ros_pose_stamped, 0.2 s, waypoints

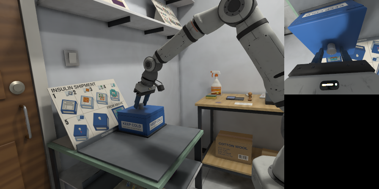R 642 -215 138, 41 -16 -90, 37 93 0, 55. Camera 331 578 333, 35 -92 -17, -94 -34 -7
pose: {position: {x: 0.6419, y: -0.2154, z: 0.1376}, orientation: {x: 0.184, y: 0.957, z: -0.042, w: 0.220}}
gripper: {position: 0.0549}

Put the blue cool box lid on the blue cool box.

pose: {position: {x: 0.6346, y: -0.2129, z: 0.1723}, orientation: {x: 0.184, y: 0.957, z: -0.042, w: 0.221}}
gripper: {position: 0.0649}
